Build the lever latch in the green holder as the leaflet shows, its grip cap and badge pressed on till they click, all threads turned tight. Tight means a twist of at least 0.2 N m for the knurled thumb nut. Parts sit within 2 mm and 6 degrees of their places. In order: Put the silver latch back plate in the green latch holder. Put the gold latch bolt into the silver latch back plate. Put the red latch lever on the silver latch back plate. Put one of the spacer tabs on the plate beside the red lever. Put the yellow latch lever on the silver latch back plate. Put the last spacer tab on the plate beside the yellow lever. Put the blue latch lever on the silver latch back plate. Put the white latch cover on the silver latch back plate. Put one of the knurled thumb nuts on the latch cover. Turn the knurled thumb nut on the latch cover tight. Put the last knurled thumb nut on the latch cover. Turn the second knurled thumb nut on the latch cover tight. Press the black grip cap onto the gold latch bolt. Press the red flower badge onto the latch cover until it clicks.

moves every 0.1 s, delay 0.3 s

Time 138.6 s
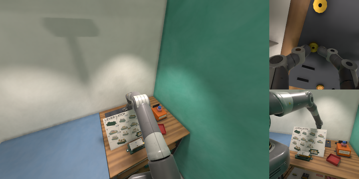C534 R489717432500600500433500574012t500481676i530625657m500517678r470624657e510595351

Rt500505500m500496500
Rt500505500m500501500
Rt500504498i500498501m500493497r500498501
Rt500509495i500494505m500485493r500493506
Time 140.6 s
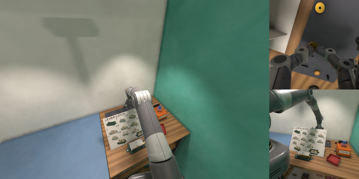C534 R489698432500600500426500568003t500487676i530598675m500513678r470595676e511585347

R500435494499466500500
R501438490499466500500
R501443485499465500500
R501452476499464500500
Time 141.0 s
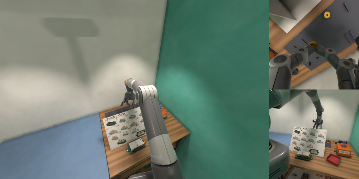C534 R489671430500600500403500526002t500487676i530598675m500513678r470594676e516572341

R501462466499465499500
R501474455500465499500
R502485447499465500500
R502496440499465500500
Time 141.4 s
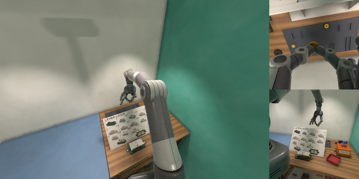C534 R489648421500600500404500472002t500487676i530598675m500513678r470594676e521559332

R502505438499465500500
R502515439499465500500
R502524444499465500500
R502534450499465499500
